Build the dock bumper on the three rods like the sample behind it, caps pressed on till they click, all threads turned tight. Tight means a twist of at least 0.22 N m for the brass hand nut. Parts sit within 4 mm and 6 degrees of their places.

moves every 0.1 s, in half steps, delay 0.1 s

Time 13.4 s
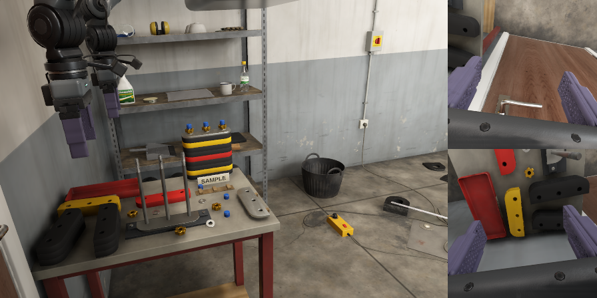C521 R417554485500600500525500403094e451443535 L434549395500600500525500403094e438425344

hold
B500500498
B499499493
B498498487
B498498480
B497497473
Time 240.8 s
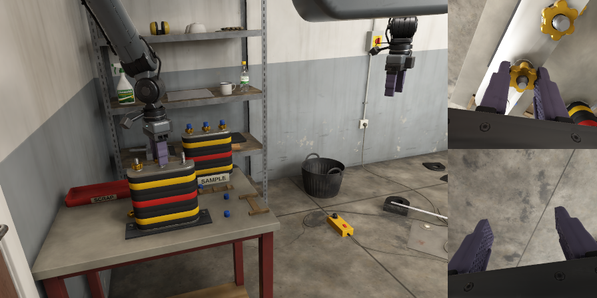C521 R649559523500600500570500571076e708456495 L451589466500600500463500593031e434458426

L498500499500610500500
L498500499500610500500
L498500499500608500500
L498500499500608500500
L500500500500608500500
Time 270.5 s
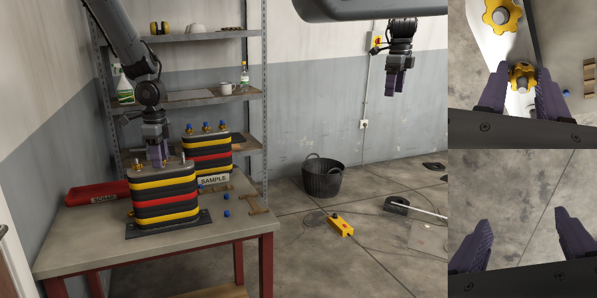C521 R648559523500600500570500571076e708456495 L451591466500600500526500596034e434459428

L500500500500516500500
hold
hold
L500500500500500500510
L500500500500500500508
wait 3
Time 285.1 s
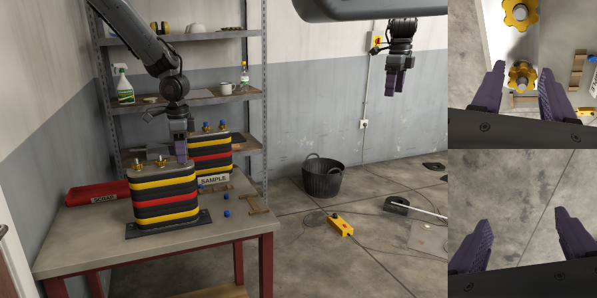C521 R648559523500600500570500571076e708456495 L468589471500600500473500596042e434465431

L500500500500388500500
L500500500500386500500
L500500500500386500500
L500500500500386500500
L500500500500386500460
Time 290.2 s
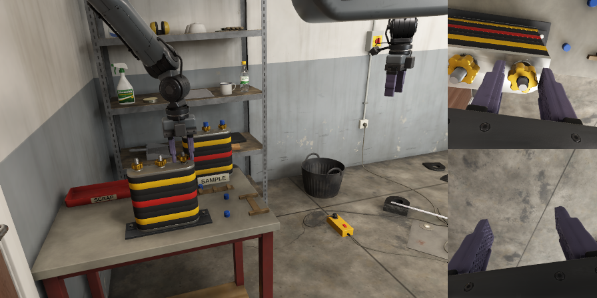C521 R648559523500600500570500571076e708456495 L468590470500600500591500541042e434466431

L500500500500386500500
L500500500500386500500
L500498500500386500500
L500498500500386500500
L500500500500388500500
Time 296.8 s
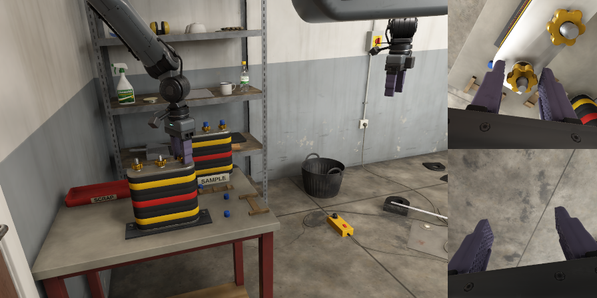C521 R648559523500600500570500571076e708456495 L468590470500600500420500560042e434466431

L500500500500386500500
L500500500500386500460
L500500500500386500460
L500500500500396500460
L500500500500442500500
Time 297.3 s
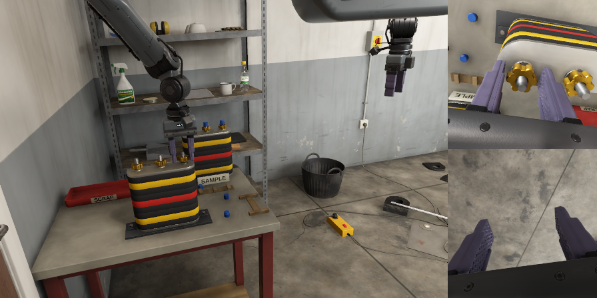C521 R648559523500600500570500571076e708456495 L468590470499600500409500458042e434466431

L500500500500498500500
L500500500500548500467
L500500500500582500500
L500500500500600500500
L500500500500610500500
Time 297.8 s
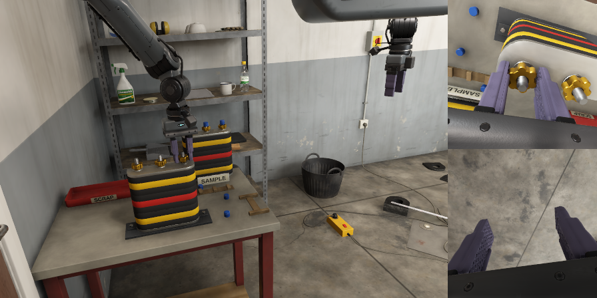C521 R648559523500600500570500571076e708456495 L468590470500600500401500485032e434466431

L500500500500614500500
L500500500500614500500
L500500500500614500500
L500500500500614500500
L500500500500614500500
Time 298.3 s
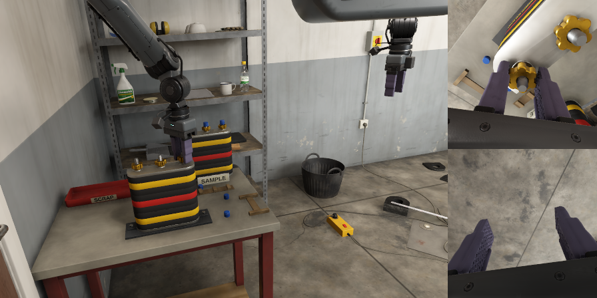C521 R648559523500600500570500571076e708456495 L468590470500600501441500581032e434466431

L500500500499614502500
L500500500499614502500
L500500500500614500500
L500500500500614500500
L500500500500614500500
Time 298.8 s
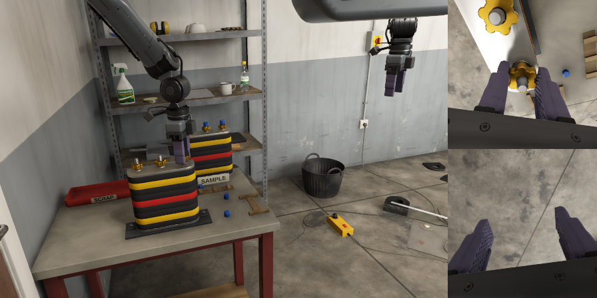C521 R648559523500600500570500571076e708456495 L468590470500600501544500590032e434466431

L500500500499614502500
L500500500499614502500
L500500500500614500500
L500500500500614500500
L500500500500614500500
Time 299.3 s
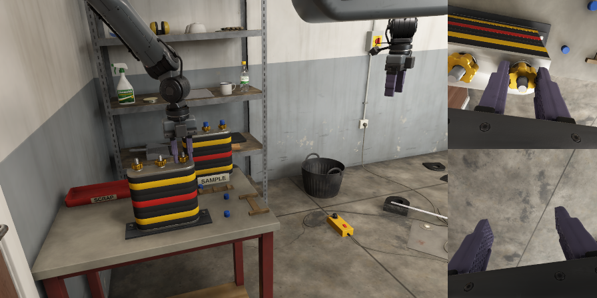C521 R648559523500600500570500571076e708456495 L468590470500600500600500502032e434466431

L500500500500614500500
L500500500500614500500
L500500500500614500500
L500500500500614500500
L500500500500606500510
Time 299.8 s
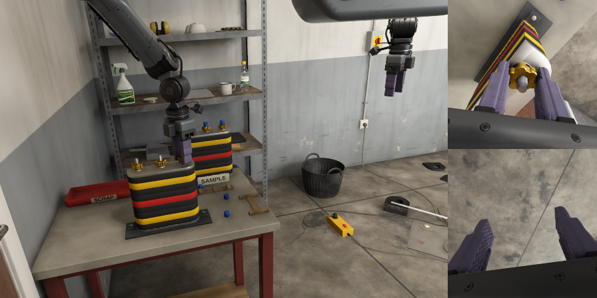C521 R648559523500600500570500571076e708456495 L468590470500600500549500413032e434466431

L500500500502566501500
L500498500502524501500
L500498500500504500500
hold
hold
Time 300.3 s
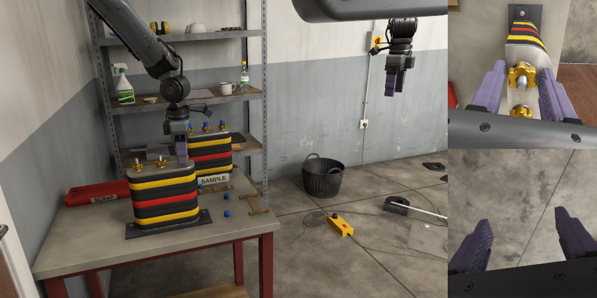C521 R648559523500600500570500571076e708456495 L468590470500600500510500400042e434466431

hold
L500502500500452500500
L500502500500402500500
L498500499500388500500
L498500499500388500500
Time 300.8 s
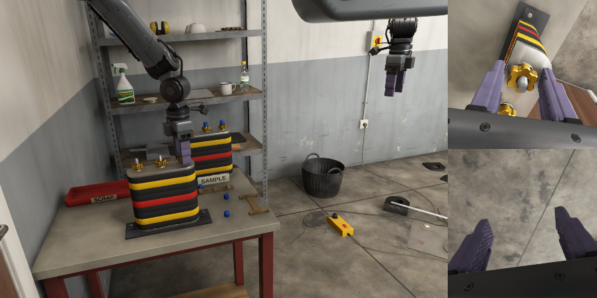C521 R648559523500600500570500571076e708456495 L468590470500600500563500422042e434466431

L500500500500386500500
L502500501500386500500
L500500500500386500500
L500500500500386500500
L500500500500386500500
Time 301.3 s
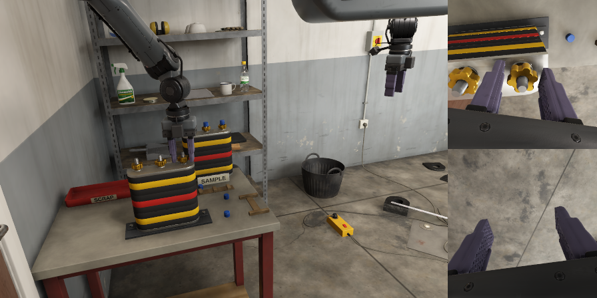C521 R648559523500600500570500571076e708456495 L468590470500600500598500520042e434466431

L500500500500386500500
L500500500500386500500
L500500500500386500500
L500500500500386500500
L500500500500386500500
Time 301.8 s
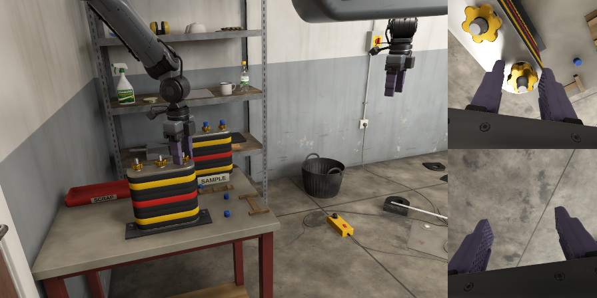C521 R648559523500600500570500571076e708456495 L468590470500600500528500596042e434466431

L500500500500386500500
L500500500500386500500
L500500500500386500500
L500500500500388500500
L500500500500386500500
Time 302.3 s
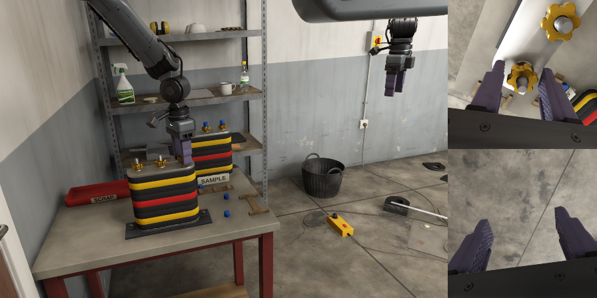C521 R648559523500600500570500571076e708456495 L468590470500600500428500569042e434466431

L500500500500386500500
L500500500500386500500
L500500500500386500460
L500500500500386500460
L500500500500396500460
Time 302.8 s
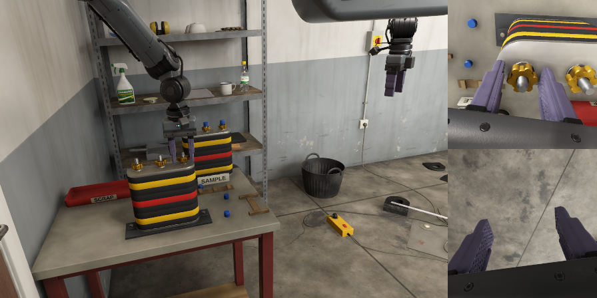C521 R648559523500600500570500571076e708456495 L468590470499600500406500467042e434466431

L500500500500442500500
L500500500500498500500
L500500500501548498490
L500500500500582500490
L500500500500600500490
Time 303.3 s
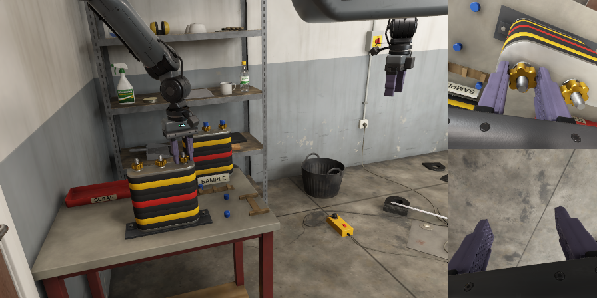C521 R648559523500600500570500571076e708456495 L468591470500600500403500476033e434466431

L500500500500610500500
L500500500500614500500
L500500500500614500500
L500500500500614500500
L500500500500614500500
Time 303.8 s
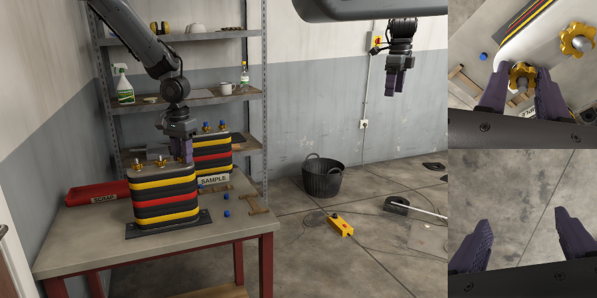C521 R648559523500600500570500571076e708456495 L468591470500600500432500574033e434466431

L500500500500614500500
L500500500500614500500
L500500500499614502500
L500500500499614502500
L500500500500614500500
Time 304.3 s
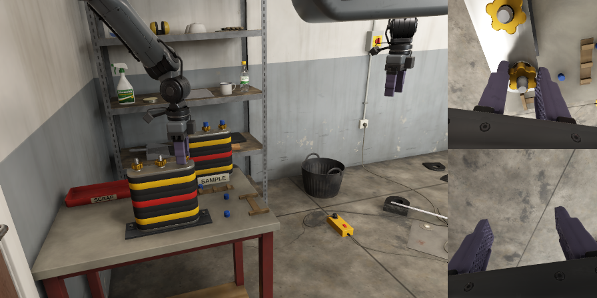C521 R648559523500600500570500571076e708456495 L468591470500600500534500594033e434466431

L500500500500614500500
L500500500500614500500
L500500500500614500500
L500500500500614500500
L500500500500614500500
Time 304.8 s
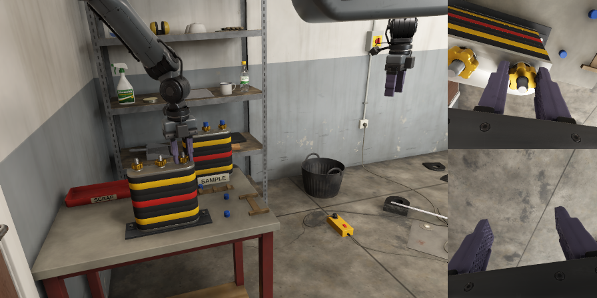C521 R648559523500600500570500571076e708456495 L468591470500600500599500513033e434466431

L500500500500614500500
L500500500500614500500
L500500500500614500500
L500500500500614500500
L500500500502614501500
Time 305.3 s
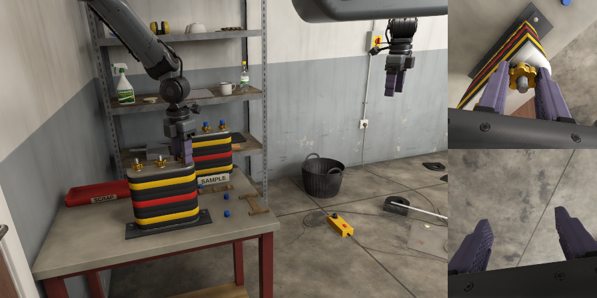C521 R648559523500600500570500571076e708456495 L468591470500600500557500418033e434467431

L500500500502606501510
L500498500500566500509
hold
hold
hold
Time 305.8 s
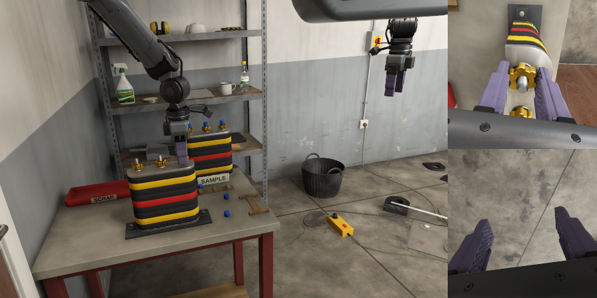C521 R648559523500600500570500571076e708456495 L468591471500600500510500401043e434467431

hold
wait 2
L500500500500452500500
L500502500500404500500
L500502500500388500500
L500500500500386500500
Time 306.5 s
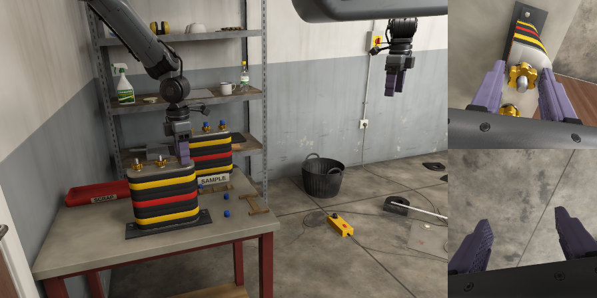C521 R648559523500600500570500571076e708456495 L468591470500600500554500416042e434467431

L500500500500386500500
L500500500500386500500
L500500500500386500500
L500500500500386500500
L500500500500388500500
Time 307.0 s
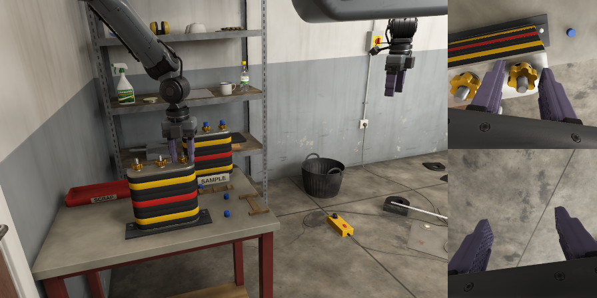C521 R648559523500600500570500571076e708456495 L468591470500600500600500509042e434466431

L500500500500386500500
L500500500500386500500
L500500500500386500500
L500500500500386500500
L499500502500388500500
